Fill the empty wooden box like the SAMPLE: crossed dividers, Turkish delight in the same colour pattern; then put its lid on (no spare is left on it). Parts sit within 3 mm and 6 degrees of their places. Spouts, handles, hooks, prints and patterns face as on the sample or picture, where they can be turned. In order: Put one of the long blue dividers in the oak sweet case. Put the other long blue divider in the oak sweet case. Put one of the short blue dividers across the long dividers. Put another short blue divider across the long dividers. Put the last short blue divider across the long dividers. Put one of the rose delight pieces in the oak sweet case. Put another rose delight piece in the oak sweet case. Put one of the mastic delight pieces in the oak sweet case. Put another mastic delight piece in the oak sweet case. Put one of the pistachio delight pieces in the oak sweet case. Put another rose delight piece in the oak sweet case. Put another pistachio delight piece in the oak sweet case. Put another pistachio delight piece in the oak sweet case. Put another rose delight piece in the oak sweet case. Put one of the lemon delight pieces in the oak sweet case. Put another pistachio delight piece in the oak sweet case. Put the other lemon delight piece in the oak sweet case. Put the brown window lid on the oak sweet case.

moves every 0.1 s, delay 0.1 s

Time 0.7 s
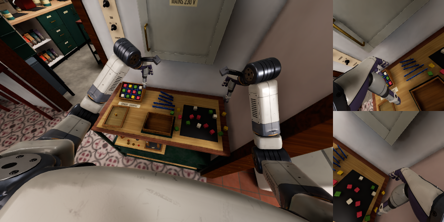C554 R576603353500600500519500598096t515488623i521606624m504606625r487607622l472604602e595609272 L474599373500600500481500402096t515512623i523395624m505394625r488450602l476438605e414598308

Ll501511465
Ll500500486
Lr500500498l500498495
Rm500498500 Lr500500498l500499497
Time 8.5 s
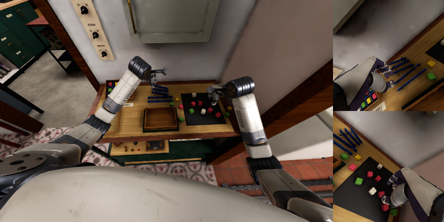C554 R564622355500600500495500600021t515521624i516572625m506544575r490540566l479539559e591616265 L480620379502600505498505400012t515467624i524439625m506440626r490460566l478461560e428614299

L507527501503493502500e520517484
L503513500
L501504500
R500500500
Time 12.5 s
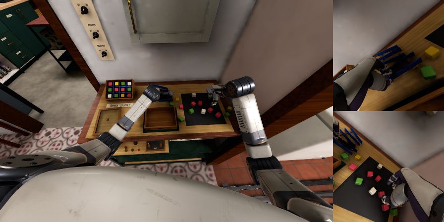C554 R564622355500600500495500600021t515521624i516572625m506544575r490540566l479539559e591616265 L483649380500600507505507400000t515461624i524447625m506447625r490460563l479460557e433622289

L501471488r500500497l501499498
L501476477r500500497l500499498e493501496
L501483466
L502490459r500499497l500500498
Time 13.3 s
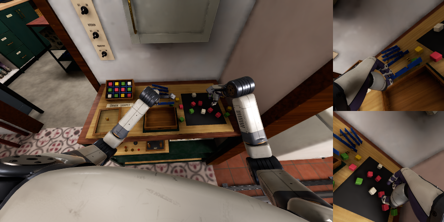C554 R564622355500600500495500600021t515521624i516572625m506544575r490540566l479539559e591616265 L484636358500600508506508400000t515461624i524447625m506447625r490459557l478459552e428627278

L502502458
L502504463e491506478
L502506468r499498499
L501506478
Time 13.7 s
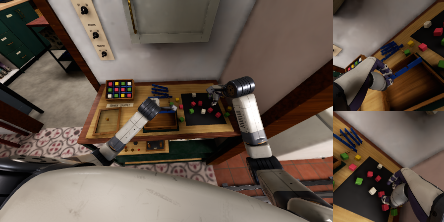C554 R564622355500600500495500600021t515521624i516572625m506544575r490540566l479539559e591616265 L485637343499600508506508401000t515461624i524447625m506447625r490459556l478458551e426629271

L501506487
L500504495
hold
hold
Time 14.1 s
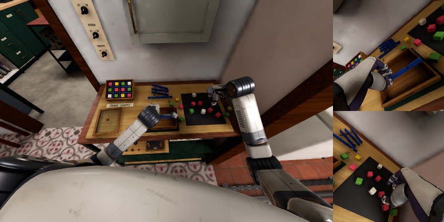C554 R564622355500600500495500600021t515521624i516572625m506544575r490540566l479539559e591616265 L485639337499600508505508400000t515461624i524447625m506447625r490457556l478458551e425630267

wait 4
L500502500500500501500
L501504501500500503500
L501505501500500504500
L501505501500500504500
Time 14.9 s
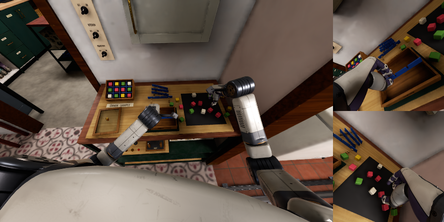C554 R564622355500600500495500600021t515521624i516572625m506544575r490540566l479539559e591616265 L485640337497600508505508400000t515461624i524447625m506447625r490457556l478458551e426630267

L500506500500500503500
L500506500
L502505500
L504504500
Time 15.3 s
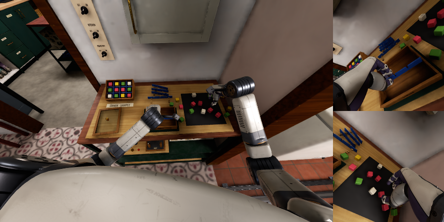C554 R564622355500600500495500600021t515521624i516572625m506544575r490540566l479539559e591616265 L485642338494599508505508400000t515461624i524447625m506447625r490457556l478458551e426630267

hold
L502502500
L501503500500500499500
L500505500500500498500t502491497m499505497
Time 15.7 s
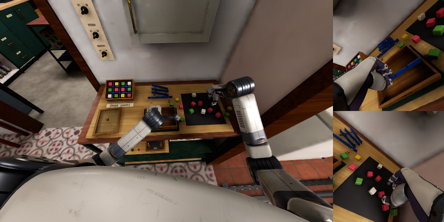C554 R564622355500600500495500600021t515521624i516572625m506544575r490540566l479539559e591616265 L486643338494599508505508400000t515461624i524447625m506447625r490457556l478458551e426630267

L499507501501500497500
L498508501501500496500
L498507501
L498506500
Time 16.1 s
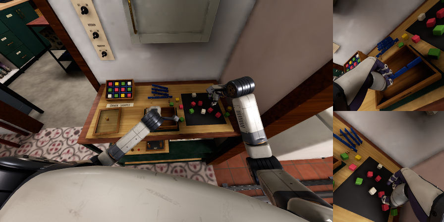C554 R564622355500600500495500600021t515521624i516572625m506544575r490540566l479539559e591616265 L486646338498600509505509401000t515461624i524447625m506447625r490457556l478458551e424630264

L499503500
L500502498
L500501497
L500501496
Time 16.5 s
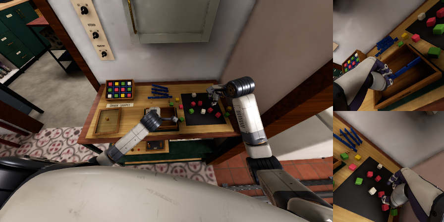C554 R564622355500600500495500600021t515521624i516572625m506544575r490540566l479539559e591616265 L486647337498600509506509401000t515461624i524447625m506447625r490457556l478458551e424630263

L500500497
hold
L500501500
L500501502
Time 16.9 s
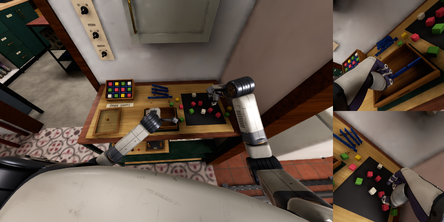C554 R564622355500600500495500600021t515521624i516572625m506544575r490540566l479539559e591616265 L486647337498600509506509401000t515461624i524447625m506447625r490457556l478458551e423630263

L500502502
L500501502
L500501501
hold
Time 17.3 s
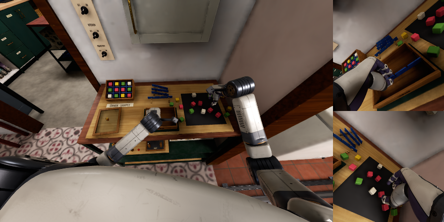C554 R564622355500600500495500600021t515521624i516572625m506544575r490540566l479539559e591616265 L486648337498600509505509401000t515461624i524447625m506447625r490457556l478458551e424630263

hold
L500502501498500499500
L499504501497500499500
L499504501496500499500
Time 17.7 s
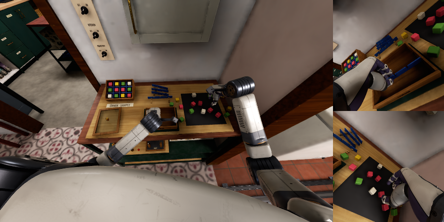C554 R564622355500600500495500600021t515521624i516572625m506544575r490540566l479539559e591616265 L486648338499600507505507400000t515461624i524447625m506447625r490457556l478458551e424630263

L500505501497500499500
L500505501498500499500
L500506500
L500505500i498505498m500504498
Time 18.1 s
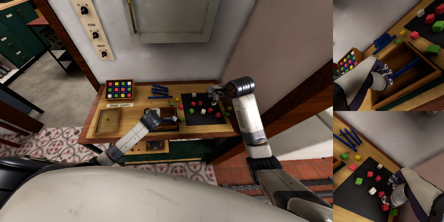C554 R564622355500600500495500600021t515521624i516572625m506544575r490540566l479539559e591616265 L486650338500600504505504400000t515461624i524447625m506447625r490457556l478458551e424630263

L500504500t501493498i499504499m500503499
Lt500498500i500501500m500501500
Lt500501500i501499500m500499500
Lt500503500i500497500m500497500
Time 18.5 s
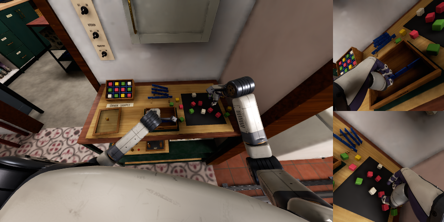C554 R564622355500600500495500600021t515521624i516572625m506544575r490540566l479539559e591616265 L486651338500600504505504400000t515462624i524447626m506447625r490457556l478458551e424630263

Lt500505499i500494500m500495499
Lt500504500i500496500m500496500
Lt500502500i500496500m500496500r500501502l500501502
Lr500502506l500501503
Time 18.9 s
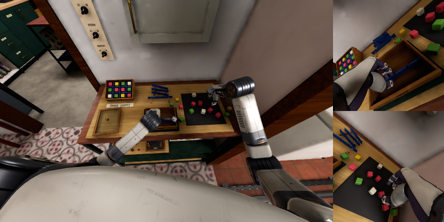C554 R564622355500600500495500600021t515521624i516572625m506544575r490540566l479539559e591616265 L486652338500600504505504400009t515466624i524442626m506442625r490457556l478458551e424630263

Lt500501500r500501504l501503504
Lr501503504l501501505
Lr500502504
Ll500500503
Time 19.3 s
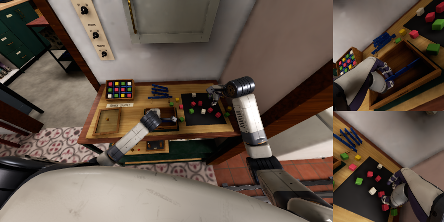C554 R564622355500600500495500600021t515521624i516572625m506544575r490540566l479539559e591616265 L486652338500600504505504400012t515467624i524440626m506440625r490460562l479461557e424630263

Lr500500502
Lr500499502l500500501
L500496500l501500501
L500489500
L500479506e503498514
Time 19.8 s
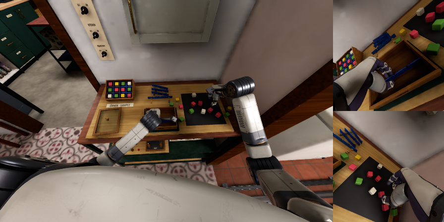C554 R564622355500600500495500600021t515521624i516572625m506544575r490540566l479539559e591616265 L486651338500600504505504400012t515467624i524440626m506440625r490460565l479461559e424630263

L499471516e506496524
L498471533e509493533
L497481550501500500500e511490538
L497492561e511487539
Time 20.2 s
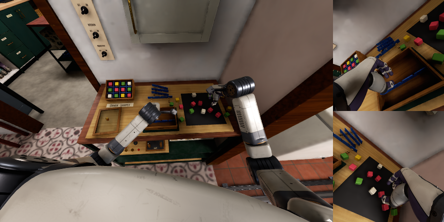C554 R564622355500600500495500600021t515521624i516572625m506544575r490540566l479539559e591616265 L485640346500600504505504400012t515467624i524440626m506440625r490460566l479461559e427628275

L496497565501500500500
L496499565502500500500
L496502566
L497506561502500500500
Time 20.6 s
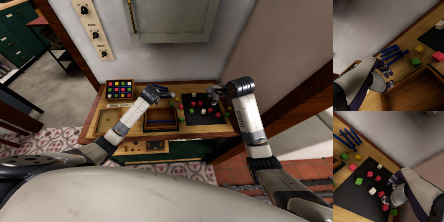C554 R564622355500600500495500600021t515521624i516572625m506544575r490540566l479539559e591616265 L483639371500600505506505400012t515467624i524440626m506440625r490460566l479461559e432622289

L497511552502500500500
L498514536
L499516518502500500500
L500513505
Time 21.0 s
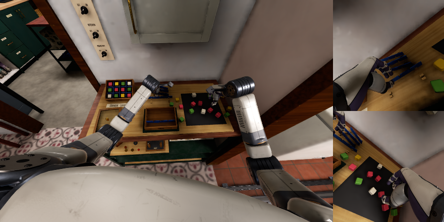C554 R564622354500600500495500600021t515521624i516572625m506544575r490540566l479539559e591616264 L482643389500600506505506400012t515467624i524440626m506440625r490460566l479461559e436618296

hold
L500502499
hold
hold
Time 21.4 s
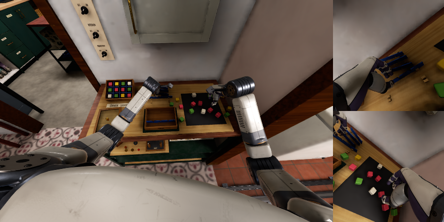C554 R564622355500600500495500600021t515521624i516572625m506544575r490540566l479539559e591616265 L482646390500600508505508400012t515467624i524440626m506440625r490460566l479461559e436618296

hold
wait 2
L500507501
L500514501
L500518500
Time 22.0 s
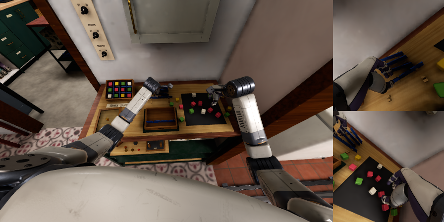C554 R564622355500600500495500600021t515521624i516572625m506544575r490540566l479539559e591616265 L482648390500600508505508400012t515467624i524440626m506440625r490460566l479461559e436619295

L500515499
L500510499
hold
hold
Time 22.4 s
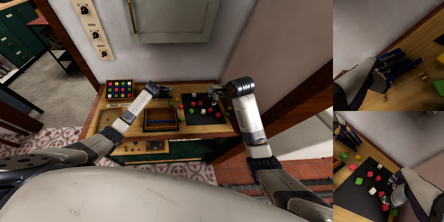C554 R564622355500600500495500600021t515521624i516572625m506544575r490540566l479539559e591616265 L482653390500600508505508400012t515467624i524440626m506440625r490460566l479461559e436620294

Lt500496500i500506499m501504500
Li500506499
Lt500496500i500505500m500504500
Lt500496500i500504500m500505500
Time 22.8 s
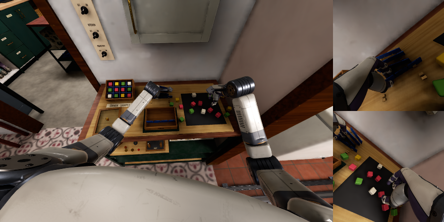C554 R564622355500600500495500600021t515521624i516572625m506544575r490540566l479539559e591616265 L482653390500600508505508400005t515464624i524445625m507443625r490460566l479461559e436620294

Li500504500
Lt500496500i499503500m500505500
Lt500497499i499502499m500501499
Lt501493497i498503498m499502498r500499498l500500498
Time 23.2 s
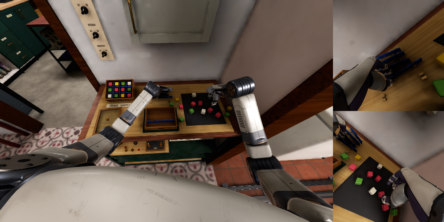C554 R564622355500600500495500600021t515521624i516572625m506544575r490540566l479539559e591616265 L482653390500600508505508400000t515462625i524447626m507447626r490460566l479461559e436620294

Lt501490496i499504498m499503497r500500497
Lt501491497l501500497
L500499500i499505498m500504498r500500497
L500497500r500500497l501499498
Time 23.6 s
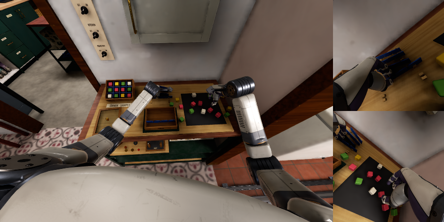C554 R564622355500600500495500600021t515521624i516572625m506544575r490540566l479539559e591616265 L482653390500600508505508400000t515461624i524447625m506446625r490460563l479461557e436620294

L500493501l500500498
L500486500r500500497l500500498
L500479499
L500474495r500499497l500499498e495496505
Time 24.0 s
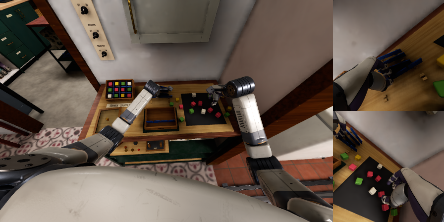C554 R564622355500600500495500600021t515521624i516572625m506544575r490540566l479539559e591616265 L482649390500600508505508400000t515461624i524447625m506447625r490460560l479460554e436619295

L501471488e493497502
L502475473
L502482458r499499499l500499498
L503490447
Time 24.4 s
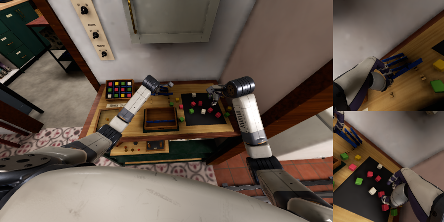C554 R564622354500600500495500600021t515521624i516572625m506544575r490540566l479539559e591616264 L483639383500600508505508400000t515461624i524447625m506447625r490459557l479459553e433620292

L503493444
L503498445i499505499r500499499
L503501449
L502504456e490510475
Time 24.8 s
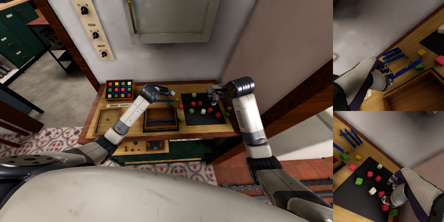C554 R564622355500600500495500600021t515521624i516572625m506544575r490540566l479539559e591616265 L484636362500600508505508400000t515461624i524447625m506447625r490458556l478459551e429626281

L502506466e492507480
L501507478e494505486
L501507487e497503490
L501505495
